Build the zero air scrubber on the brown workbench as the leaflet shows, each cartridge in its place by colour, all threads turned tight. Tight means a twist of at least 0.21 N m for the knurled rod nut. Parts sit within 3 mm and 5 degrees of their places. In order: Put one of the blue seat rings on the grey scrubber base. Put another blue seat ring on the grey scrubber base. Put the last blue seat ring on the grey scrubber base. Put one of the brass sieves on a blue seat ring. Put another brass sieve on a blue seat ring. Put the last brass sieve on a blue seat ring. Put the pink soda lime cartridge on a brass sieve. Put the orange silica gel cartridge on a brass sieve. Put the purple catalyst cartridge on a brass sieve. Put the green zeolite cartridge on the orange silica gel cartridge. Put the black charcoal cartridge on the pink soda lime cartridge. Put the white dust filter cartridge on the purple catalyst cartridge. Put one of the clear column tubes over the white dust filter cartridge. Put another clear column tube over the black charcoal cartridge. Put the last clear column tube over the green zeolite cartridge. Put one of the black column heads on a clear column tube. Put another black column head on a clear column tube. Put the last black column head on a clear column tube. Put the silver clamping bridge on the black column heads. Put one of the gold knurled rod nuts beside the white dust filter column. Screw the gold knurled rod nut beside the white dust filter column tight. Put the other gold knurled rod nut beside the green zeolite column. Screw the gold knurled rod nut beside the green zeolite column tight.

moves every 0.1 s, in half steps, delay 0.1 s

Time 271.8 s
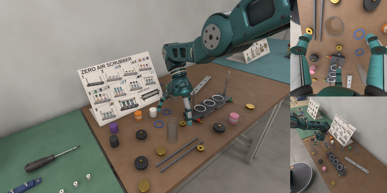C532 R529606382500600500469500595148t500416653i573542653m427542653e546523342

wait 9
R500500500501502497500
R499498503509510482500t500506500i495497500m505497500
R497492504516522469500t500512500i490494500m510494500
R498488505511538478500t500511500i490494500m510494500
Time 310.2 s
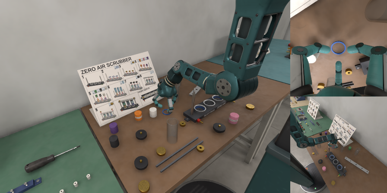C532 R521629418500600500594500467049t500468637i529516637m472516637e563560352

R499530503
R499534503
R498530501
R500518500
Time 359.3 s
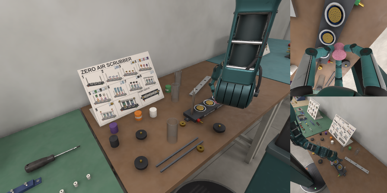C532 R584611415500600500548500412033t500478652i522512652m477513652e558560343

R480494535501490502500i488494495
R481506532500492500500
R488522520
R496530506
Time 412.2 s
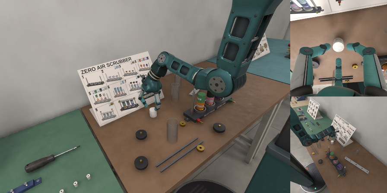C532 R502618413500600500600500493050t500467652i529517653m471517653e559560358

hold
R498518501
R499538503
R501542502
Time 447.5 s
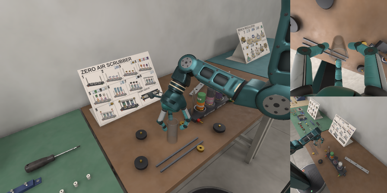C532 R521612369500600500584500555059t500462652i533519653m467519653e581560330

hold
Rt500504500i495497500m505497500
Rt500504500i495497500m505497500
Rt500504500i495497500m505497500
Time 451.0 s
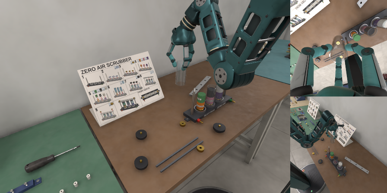C532 R538567414500600500589500454042t500470652i525515652m475515652e566557363

R562490507500548500500
R561492500500542500500
R551496494501532497500
R539500493501522497500
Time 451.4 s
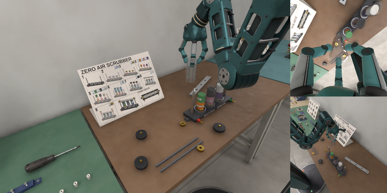C532 R552565416499600500566501425042t500470652i525515652m475515652e570558360

R541508492499518498500
R549518491500518500500
R542540490500512500500t500510496i485493494m515493494
R526558493i485493494m515493494
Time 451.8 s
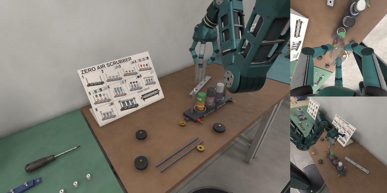C532 R560567414500600500556500417042t500470652i525515652m475515652e572559356

R512558496i485493494m515493494
R502548499i485493494m515493494
R500528500i485493494m515493494
Ri485493494m515493494
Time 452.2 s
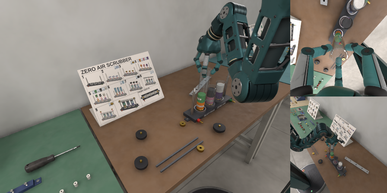C532 R564579413500600500555500416042t500471652i525515652m475515652e572560345

R500500500i485493494m515493494
Ri485493494m515493494
Ri485493494m515493494
Ri485493494m515493494
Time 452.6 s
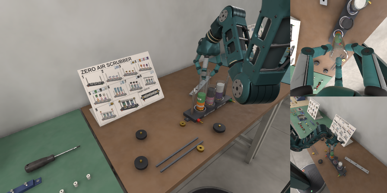C532 R564580413500600500555500416042t500471652i525515652m475515652e572560345

Ri484493494m515493494
Ri484493494m515493494
Ri484493494m515493494
Ri484493494m515493494
R500500500i484493494m515493494
R497510499501500497500i484493494m515493494
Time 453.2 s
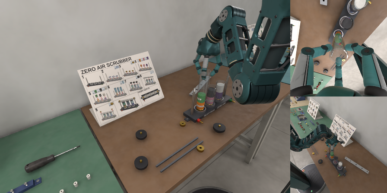C532 R564580413500600500555500416042t500471652i525515652m475515652e572560345

R496520500i484493494m515493494
R498526501i484493494m515494494
R500530500i484493494m515494494
R499542498i484493494m515494494
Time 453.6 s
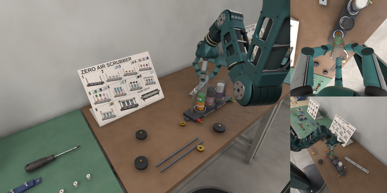C532 R563583413501600500555500416042t500471652i525515652m475515652e572560342

R500554500i484493494m515494495
R500564500i484493494m515494495
R500566500i484493494m515494495
R499556498i484493494m516494494
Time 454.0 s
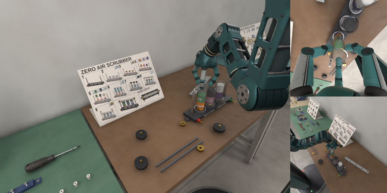C532 R563595413501600500555499416042t500471652i525515652m474515652e572560337

R500540500i484494494m516494494
R500530500i484494494m516494494
R500522500i484494494m516494494
R500512500i484494494m516494494
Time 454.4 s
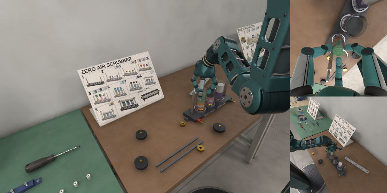C532 R563606413501600500555499416042t500471652i525515652m474515652e572560333

Ri484494494m516494494
Ri484494494m516494494
Ri484494494m516494494
Rt500507498i488495496m512495496
Rt500502499i496498499m504498499
Rt500499500i501500500m499500500
Rt500499500m499501500
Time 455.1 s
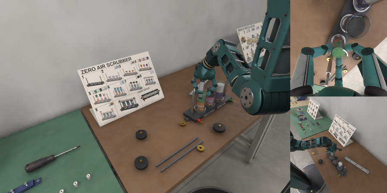C532 R563606413501600500555500416045t500469652i527515653m473515653e572560333

Rt500499500i501501500m499501500
Rt500498500i502501500m498501500
Rt500495500i505503500m495503500
Rt500495500m496502500
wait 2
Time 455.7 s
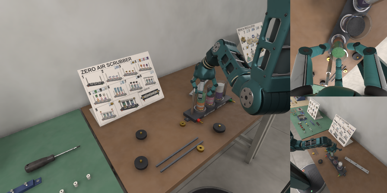C532 R563606413501600500555500416055t500464652i531518653m469518653e572560333

hold
hold
R500488500t500497501i502501500m497502500
R500472500
R500460500t500498500
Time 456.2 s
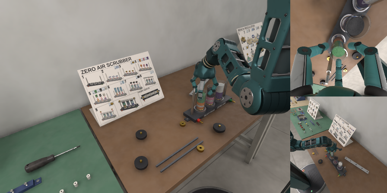C532 R563605413501600500555500416060t500461653i533519653m467519653e572560333

R502454495500498500500
R507454478500488500500
R515458463498480501500
R516470460498480501500
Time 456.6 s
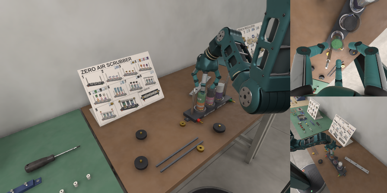C532 R564595410501600501560500420063t500460652i534520653m466520653e572560334

R513484464500482500500
R515496459499480498500
R519508450497474499500
R524530438498470501500
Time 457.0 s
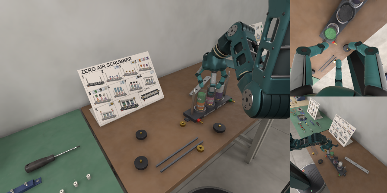C532 R568592401501600501572500430063t500460652i534520653m465520653e571560329

R525548435498470501500
R519548450500478500500
R512540467500486500500
R510542472499490498500
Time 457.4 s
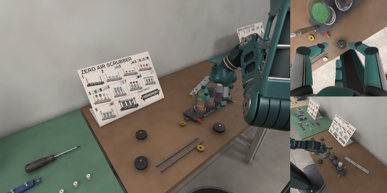C532 R572601389500600501584500445063t500460652i534520653m465520653e565558319

R510550472497488499500
R512566467498486501500
R513574464500488500500
R510564475
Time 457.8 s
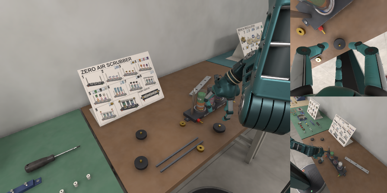C532 R575614382499600500588500453063t500460652i534520653m465520653e560556316

R504546491
R502526499500498500500
hold
hold
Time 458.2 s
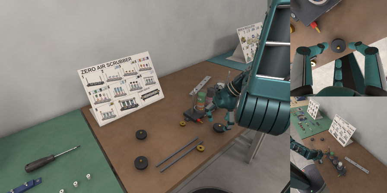C532 R576622380500600500589500455063t500460652i534520653m465520653e558556315

hold
hold
hold
hold
R498516501
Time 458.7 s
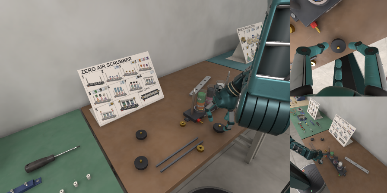C532 R576622380500600500589500455063t500460652i534520653m465520653e558556315

R498532501
R500536500
R500532500
R500520500
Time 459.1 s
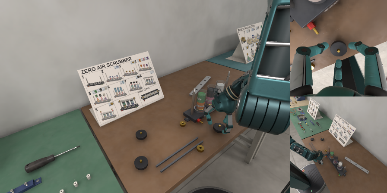C532 R575628380500600500589500455063t500460652i534520653m465520653e559556316

hold
hold
hold
Rt500505500i495497499m505497499
hold
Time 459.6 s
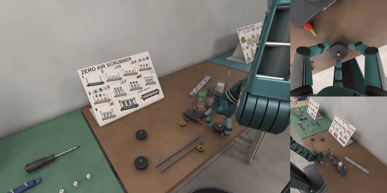C532 R575630380500600500589500455062t500461652i534520653m466520653e559556317

Rt500505500i495497500m505497500
Rt500505500i496498500m504498500
Rt500505500i496498500m504498500
Rt500505500i496498500m504498500
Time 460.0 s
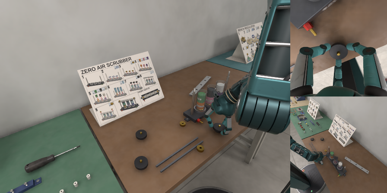C532 R575630380500600500589500455049t500468653i528516652m472516652e559556317

Rt500502499i497498499m503498499
Rt500506498i492495497m508495497
Rt500510496i486492494m513493495
Rt500511496m513492495
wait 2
R500486500
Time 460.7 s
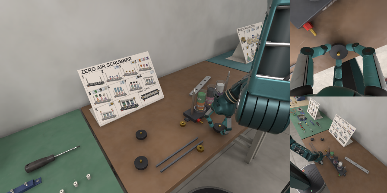C532 R575630380500600500589500455046t500469652i527515652m473516652e559556317

R500472500
R500462500
R501452502
R502434508500504500500
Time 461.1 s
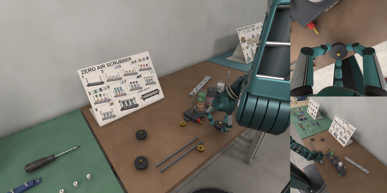C532 R575625380500600500589500455046t500469652i527515652m473516652e558556316

R507420519500506500500
R514414540500510500500
R520420557498516501500
R518440553498514501500
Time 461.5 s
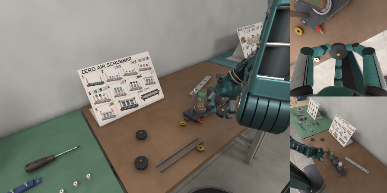C532 R577608384500600501587500451046t500469652i527515652m473516652e560557318

R515458542500510500500
R511470535500508500500
R511474535500508500500
R519466555500512500500
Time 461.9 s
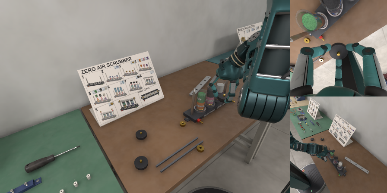C532 R580598394500600500582500443046t500469652i527515652m473516652e567560328

R528460580500516500500
R536472601500520500500
R539490611500520500500
R538506609502520499500
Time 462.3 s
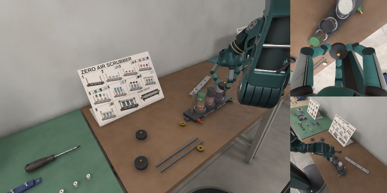C532 R586591410500600500575500434046t500469652i527515652m473516652e575560344

R531516596502518499500
R523516571502512499500
R517512545502506499500
R508506520
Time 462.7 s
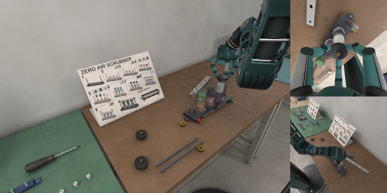C532 R593593431500600499566499425046t500469652i527515652m473516652e581557361

R503502505
hold
R499500498502502499500
hold
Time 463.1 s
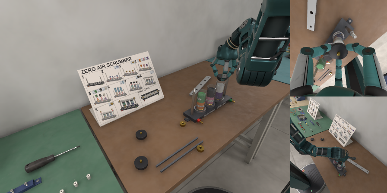C532 R594594434500600500566500424046t500469652i527515652m473516652e582557363

hold
hold
R500512500
R500524500
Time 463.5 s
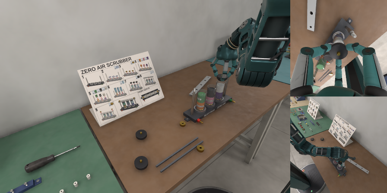C532 R594594434500600500565500424046t500469652i527515652m473516652e582557362

R499528498
R499522498
R500512500
hold
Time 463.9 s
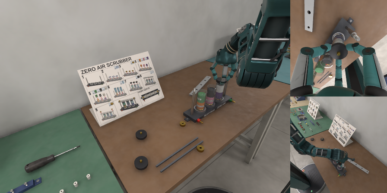C532 R594599434500600500565500424046t500469652i527515652m473516652e581557361

R500500500
hold
Rt500508498i490494497m510494497
Rt500503499i497498499m503498499
Rt500499500i501500500m499500500
Rt500499500m499501500
Rt500498500i501501500m499501500
Rt500498500i502501500m498501500
Rt500496500i504502500m496502500
Rt500496500i504502500
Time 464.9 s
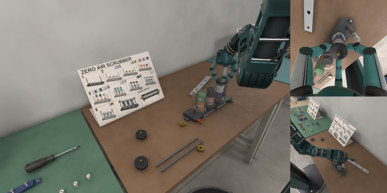C532 R594600434500600500565500424051t500466652i529517652m471517652e581557361

hold
hold
hold
hold
R500488500t500498500i502501500m498501500
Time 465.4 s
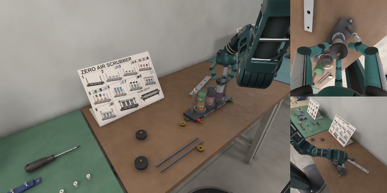C532 R594600434500600500565500424059t500462652i533519652m467519652e581557361

R499474498
R492474493500498500500
R479478481500496500500
R454476458498492501500
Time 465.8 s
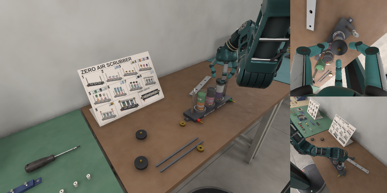C532 R592595432500600500566500425063t500460652i534520652m466520652e581557360

R430470437498488501500
R412468421500482500500
R404468414500478500500
R402468413498472501500
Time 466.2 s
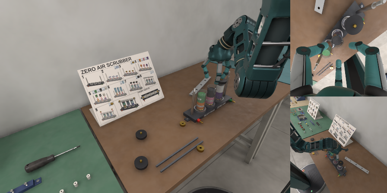C532 R577589419501600501574500432063t500460652i535520652m466520652e576560351

R401470412498468501500
R401480412498462501500
R400490410498456501500
R400502410497450504500
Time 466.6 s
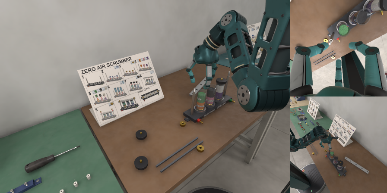C532 R555583399501600501589499454063t500460652i535520652m466520652e572560337

R400514410497446504500
R399528412499444503500
R402540413498444501500
R405550416496446502500
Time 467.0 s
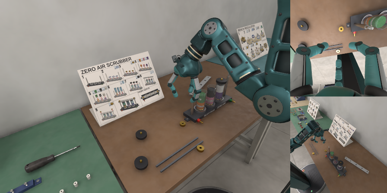C532 R531588377501600501600499498063t500460652i535520652m466520652e580559327

R406558418497448504500
R408566421499454503500
R411572422499460503500
R412574424497464504500
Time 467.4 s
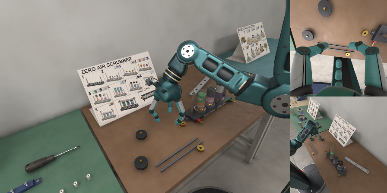C532 R513600362502600501596498529063t500460652i535520652m466520652e583559331

R412574426497468504500
R415572427499474503500
R422568432499478503500
R441552447497484504500
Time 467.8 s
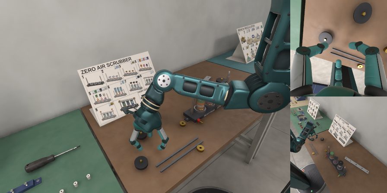C532 R495616346501600501587498550063t500460652i535520652m466520652e575560338

R459534465497492504500
R480516483499496503500
hold
hold
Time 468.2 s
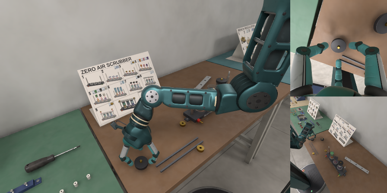C532 R488622340501600500584499555063t500460652i535520652m466520652e568560340

hold
hold
hold
hold
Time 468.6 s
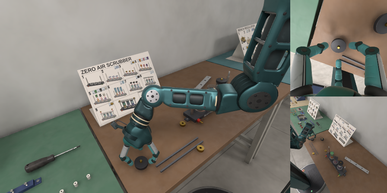C532 R488622340500600500584500555063t500460652i535520652m466520652e568560340

R498518501
R498534501
R498536501
R498532501
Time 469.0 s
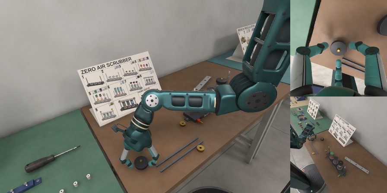C532 R488627340500600500584500555063t500460652i535520652m466520652e567560340

R500520500
hold
hold
hold
Rt500502500i498499500m502499500
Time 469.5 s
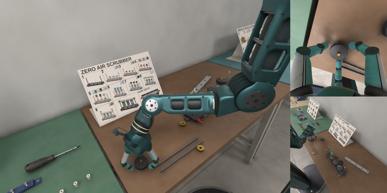C532 R487630340500600500584500555063t500460652i535520652m466520652e567560340

Rt500505500i496498500m504498500
Ri496498500
Rt500505500i496498500m504498500
Rt500505500i496498500m504498500
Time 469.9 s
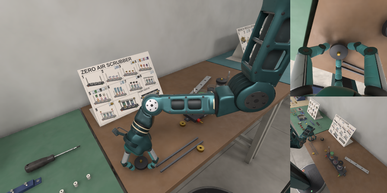C532 R487630340500600500584500555054t500465652i531518652m470518652e567560340

Rt500504500i496498500m504498500
Rt500505500i496498500m504498500
Rt500501500i499499500m501499500
Rt500505499i494496498m506496498
Rt500509497i488493496m512493496
Rt500511496i486492494m514492494
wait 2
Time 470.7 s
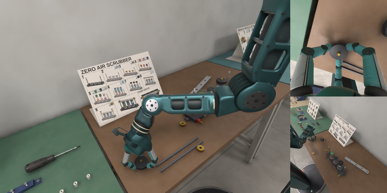C532 R488630340500600500584500555046t500469652i527516652m473516652e567560340

R500486500
R500472500
R500464500
R504456503
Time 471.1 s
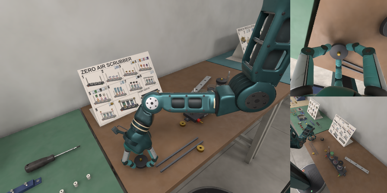C532 R488627340500600500584500555046t500470652i527516652m473516652e567560340

R514446515500504500500
R530440532500510500500
R551434550499518498500
R566430563499524498500
